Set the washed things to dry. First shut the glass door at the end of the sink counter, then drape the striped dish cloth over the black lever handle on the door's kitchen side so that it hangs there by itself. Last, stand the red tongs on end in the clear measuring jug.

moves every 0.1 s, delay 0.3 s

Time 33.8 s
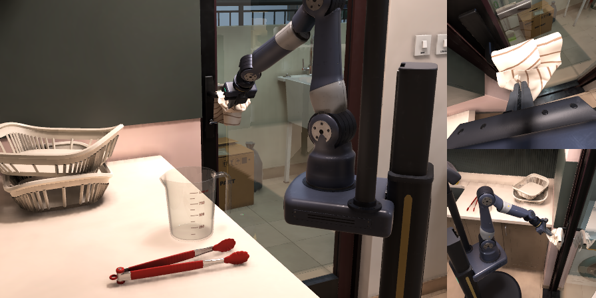C517 R508599704475569568594500535003e574505619

hold
hold
hold
hold
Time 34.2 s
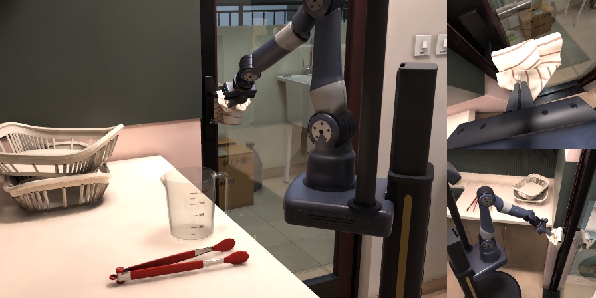C517 R508599704475569568594500535003e574505619

hold
hold
hold
hold
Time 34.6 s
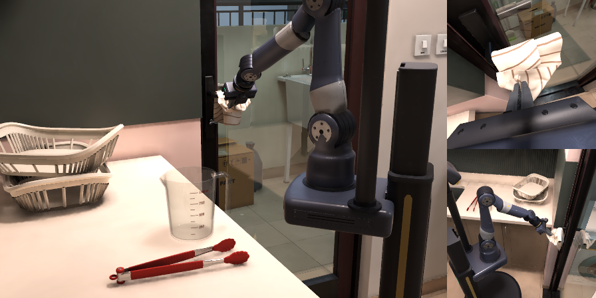C517 R508599704475569568594500535003e574505619

hold
R502500501500500500535
hold
hold
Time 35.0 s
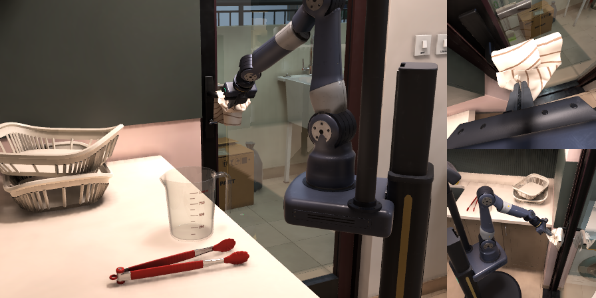C517 R508599704475569568594500535003e574505619

hold
hold
hold
R503500499500500500509
